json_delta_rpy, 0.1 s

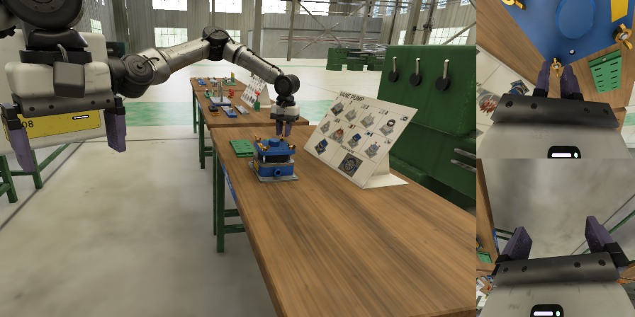R 519 -77 1131, 0 0 -100, 0 -100 0, 94. L 271 694 958, 0 0 -100, -96 -30 0, 21. Camera 911 -175 1256, -66 66 -36, 70 72 2

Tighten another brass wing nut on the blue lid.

{"left": {"position": {"x": 1.2, "y": -5.5, "z": 6.1}, "rotation": {"roll": 0.0, "pitch": 0.0, "yaw": 3.0}, "grip": 0.15}}
